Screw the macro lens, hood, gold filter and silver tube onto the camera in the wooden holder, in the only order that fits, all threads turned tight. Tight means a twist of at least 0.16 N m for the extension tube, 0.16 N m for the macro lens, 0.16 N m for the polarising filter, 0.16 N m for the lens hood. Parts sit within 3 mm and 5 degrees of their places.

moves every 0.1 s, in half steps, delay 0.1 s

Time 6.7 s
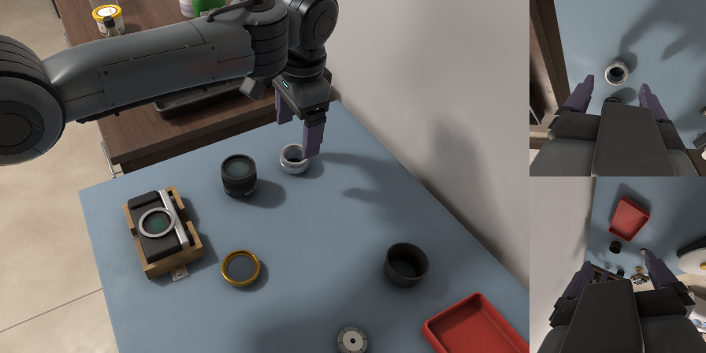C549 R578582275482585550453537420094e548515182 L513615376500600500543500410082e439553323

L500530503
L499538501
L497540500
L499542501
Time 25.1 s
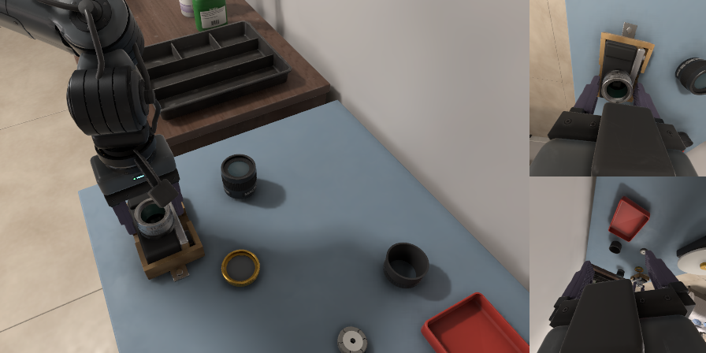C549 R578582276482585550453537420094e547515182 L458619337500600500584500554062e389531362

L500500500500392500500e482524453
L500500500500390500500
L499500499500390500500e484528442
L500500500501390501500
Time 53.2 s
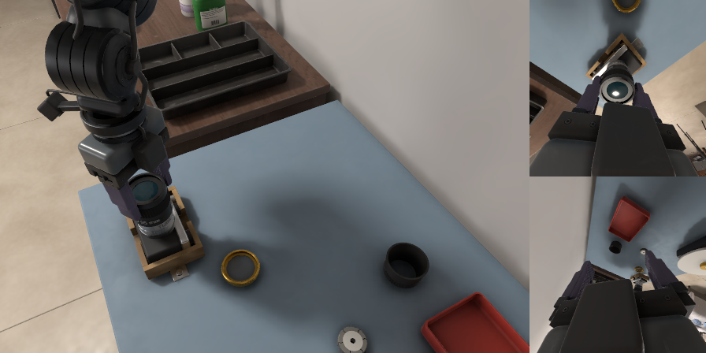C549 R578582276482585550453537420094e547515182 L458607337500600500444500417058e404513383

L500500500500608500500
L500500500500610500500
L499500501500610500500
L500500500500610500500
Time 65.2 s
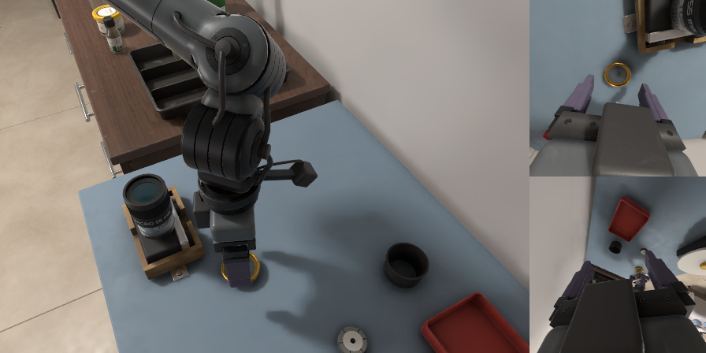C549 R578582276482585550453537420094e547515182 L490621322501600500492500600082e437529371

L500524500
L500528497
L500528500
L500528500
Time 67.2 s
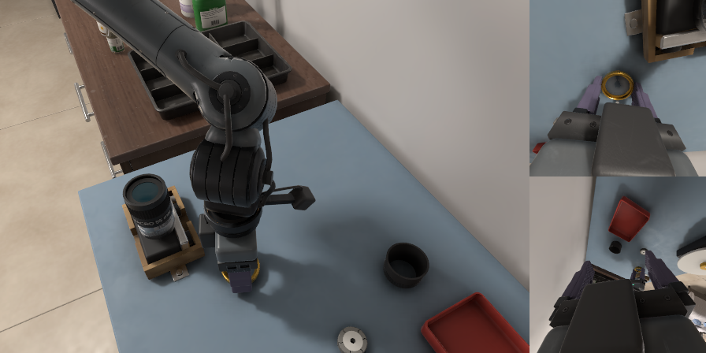C549 R578582276482585550453537420094e547515182 L490631322500600500492500600055e438532368

L500484500499476501490
L500468500499452501490
L500442500500430500500
L499418499500414500500e492496509
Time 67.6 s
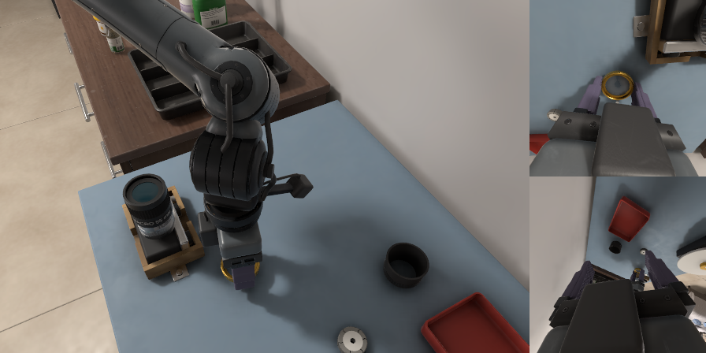C549 R578582275482585550453537420094e548515182 L490629322500600500479500598055e436532368

L494408503500414500500
L490410507501422501500e518466530
L473416513500422503500e527432555
L446420528500414503500e503412571
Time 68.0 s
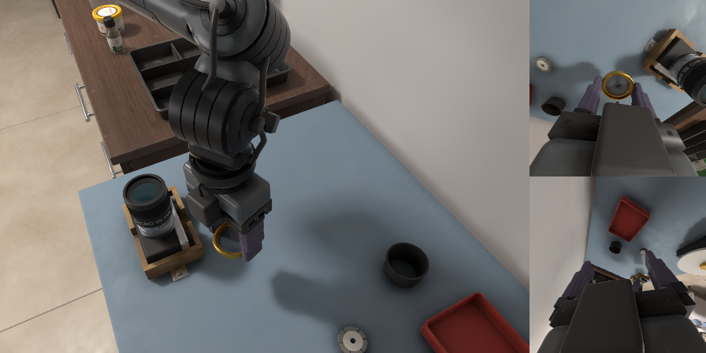C549 R578582275482585550453537420094e548515182 L489611322501600499427501568055e436529372

L418436540500408503500e472404574
L398460545499406501500e444398568
L400480544499404501500e421418551
L412490537499402501500e412446528
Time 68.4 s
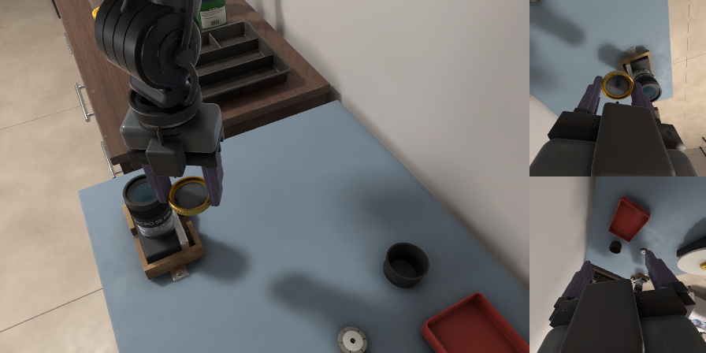C549 R578582276482585550453537420094e547515182 L473595330501600500400501500055e430509387

L438500526499412501500
L465508516500434500500
L484510507500458500500
L494506503500482500500
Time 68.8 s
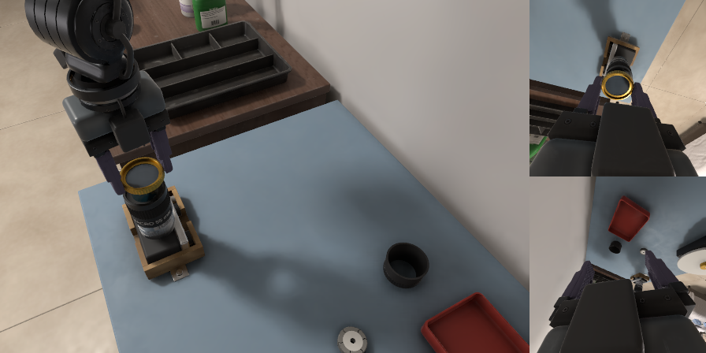C549 R578582276482585550453537420094e548515182 L459595336501600500420500440055e415501391

L499502501500496500500
hold
hold
L500508500
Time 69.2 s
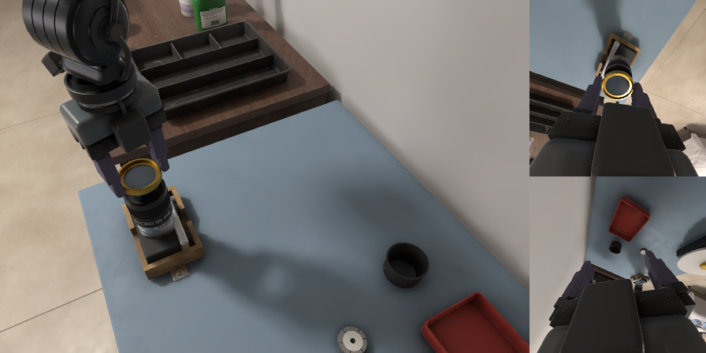C549 R578582275482585550453537420094e548515182 L458596337500600500425500433055e414500391

L500514500
L500518500
L500518500
L500516500
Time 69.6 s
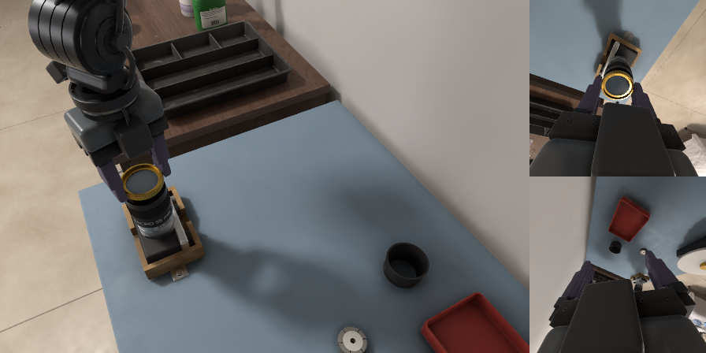C549 R578582275482585550453537420094e548515182 L458599337500600500425500434055e414501390

L501510499500506500500
L500506500500546500500
L500506500500588500500
L500506500500606500500
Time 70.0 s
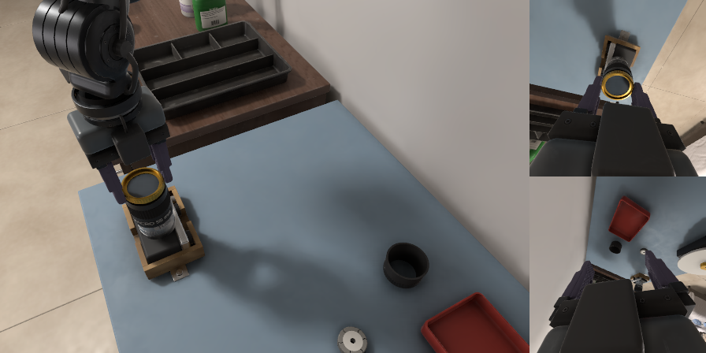C549 R578582276482585550453537420094e548515182 L458600336500600500412500453055e414502390

L500506500500610500500e511494503
L500506500500612500500
L500506500500612500500
L500506500501612499500
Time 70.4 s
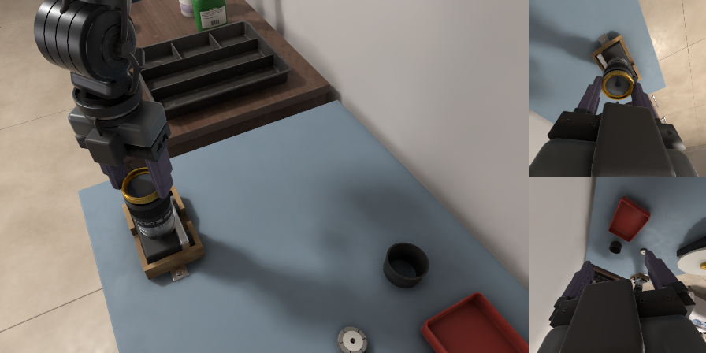C549 R578582276482585550453537420094e548515182 L459600337500600500406500533055e416501391

L500504500500612500500
L500504500500610500500
L499504499500610500500e508494503
L500504500500610500500
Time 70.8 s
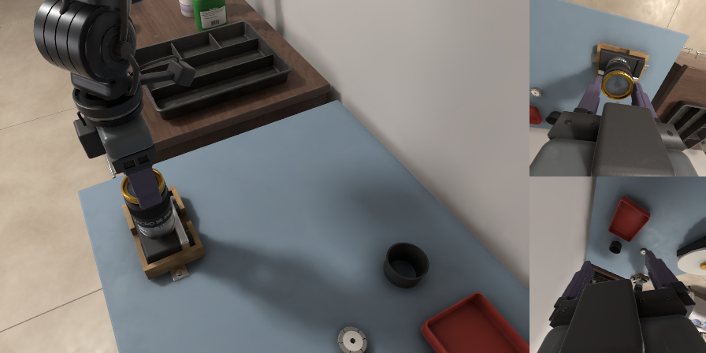C549 R578582276482585550453537420094e548515182 L459600336500600500461500592055e417500391

L500504500500612500500
L500504500500612500500
L499504501500610500500
L499504501500612500500e508492503
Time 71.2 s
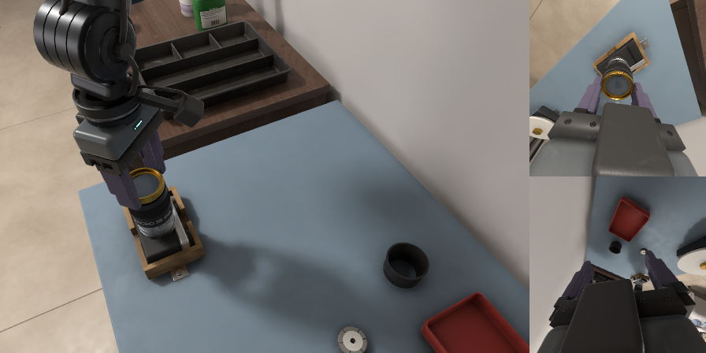C549 R578582276482585550453537420094e548515182 L459600336500600500543500590055e418499391

L499504501500612500500
L499504501500610500500
L499504501500602500500
L499504501500564500500
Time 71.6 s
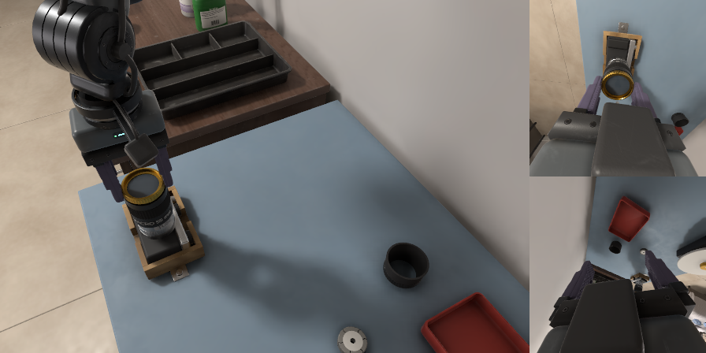C549 R578582276482585550453537420094e548515182 L459600336500600500592500539055e420498392

L500504500500524500500
hold
hold
L500504503500500500511
L500504503500498500500
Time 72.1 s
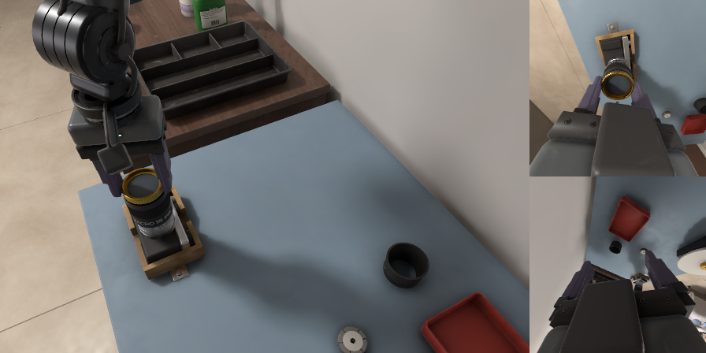C549 R578582276482585550453537420094e548515182 L459600336500600500599500511055e420498392

L499502501500492500500
L499500501500480500500
L500500500500444500500
L501500501500408500500
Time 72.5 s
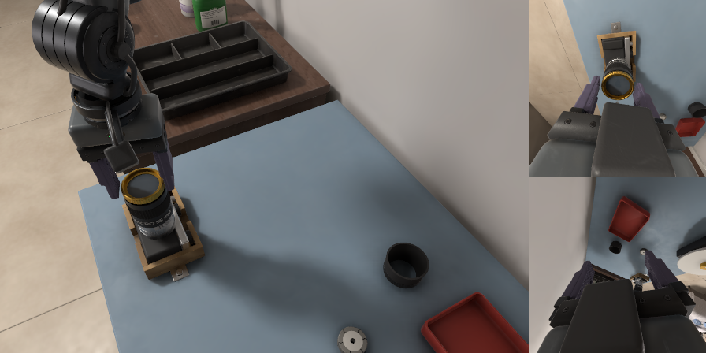C549 R578582275482585550453537420094e548515182 L458600336500600500597500524066e420498392

L500500500500394500500e501500499
L500500500500390500500
L501500501500390500500
L500500500500390500500
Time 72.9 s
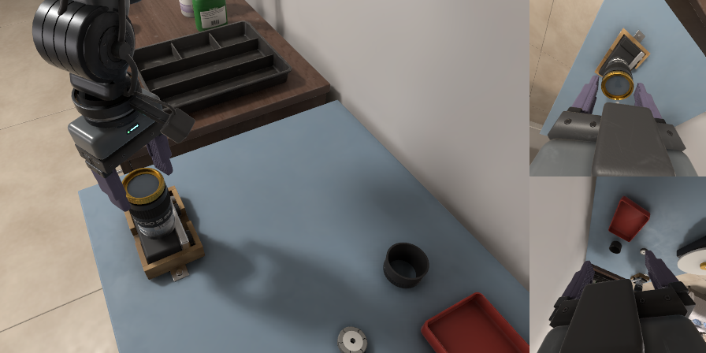C549 R578582276482585550453537420094e548515182 L459600336500600500550500587066e419498392

L500500500500390500500
L500500500500390500500
L500500500500390500500
L500500500500390500500
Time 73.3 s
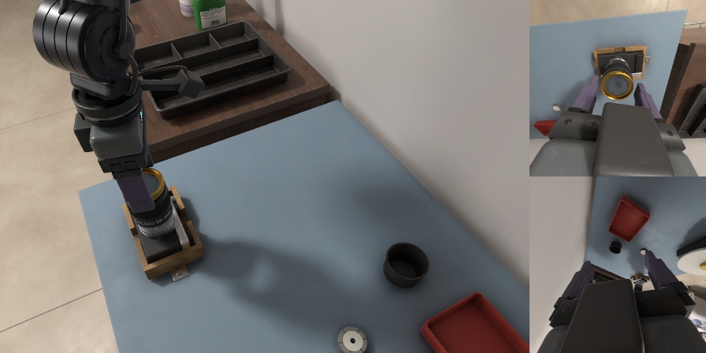C549 R578582276482585550453537420094e548515182 L459600336500600500469500595066e417500391

L500500500500392500500e500500500
L500500500500392500500
L501500499500390500500
L499502499500390500500
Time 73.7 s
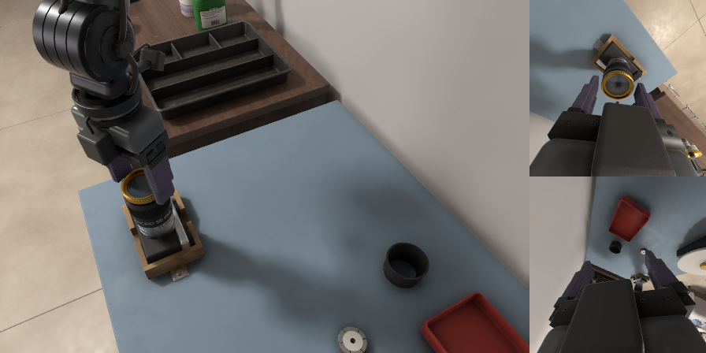C549 R578582276482585550453537420094e547515182 L459600337500600500409500541066e416500391

L499500499500390500500
L500500500500390500500
L501500501500390500500
L500500500499392501500e500502500
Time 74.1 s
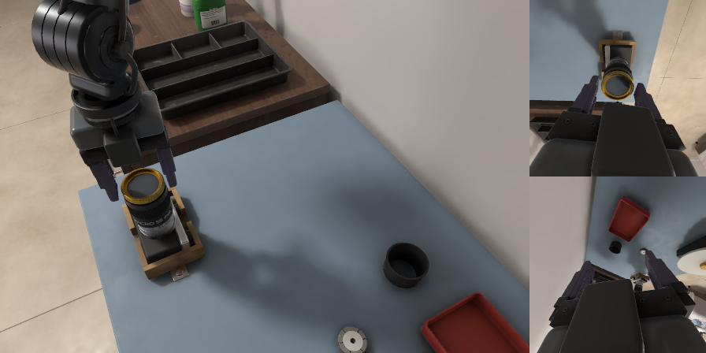C549 R578582276482585550453537420094e547515182 L458600336500600500408500460066e415502390

L500500500500390500500
L500500500500390500500
L499500499500390500500
L500500500500390500500
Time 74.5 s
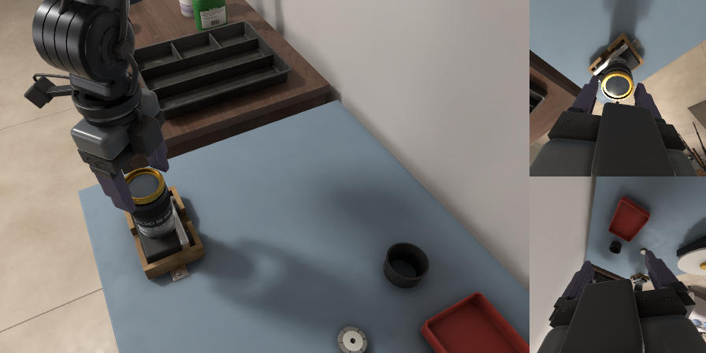C549 R578582275482585550453537420094e548515182 L458600336500600500468500405066e414503390

L500500500500392500500
L501500501500400500500e500500500
L500500500500436500500
hold
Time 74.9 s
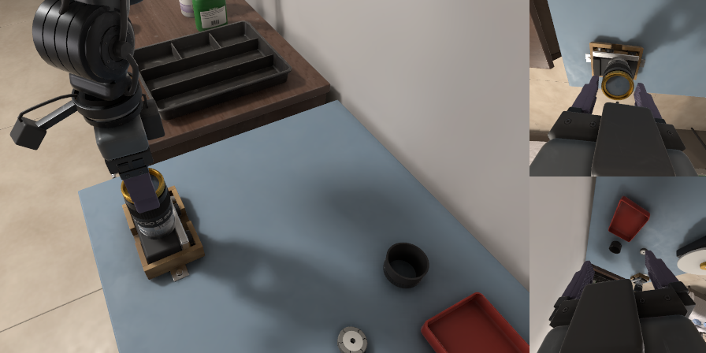C549 R578582275482585550453537420094e548515182 L459600336500600500543500410066e413504389

hold
L500500500500500500500
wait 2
L500500500500502500482
L500500500500504500500
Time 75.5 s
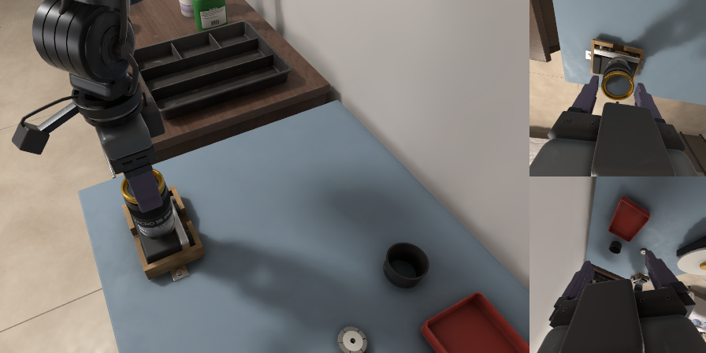C549 R578582276482585550453537420094e548515182 L458600336500600500546500411066e413504389

L500500500500508500500
L500500500500520500500
L500500500500556500500
L500500500500590500500
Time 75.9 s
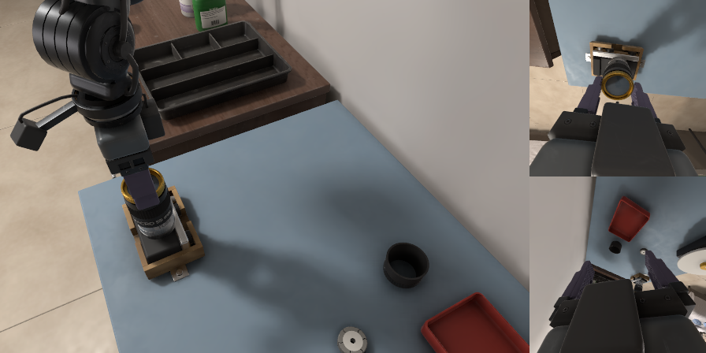C549 R578582275482585550453537420094e548515182 L458600336500600500534500406055e413504389

L500500500500606500500
L500500500500610500492
L500500500500610500500e508492503
L500500500500610500500
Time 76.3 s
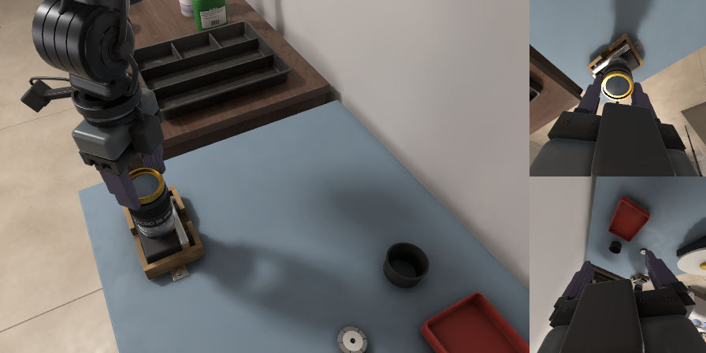C549 R578582275482585550453537420094e548515182 L458600336500600500456500410055e413503389

L500500500500610500500
L500500500500610500500
L500500500500610500500
L500500500500610500500
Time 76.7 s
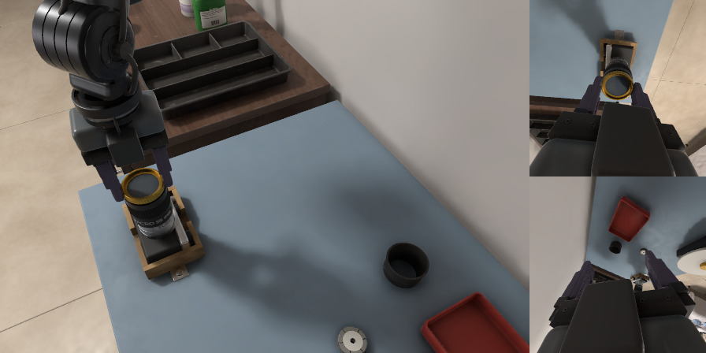C549 R578582276482585550453537420094e547515182 L458600336500600500407500462055e414502390

L500500500500608500500e511492503
L500500500500610500500
L500500500500610500500
L500500500500610500500
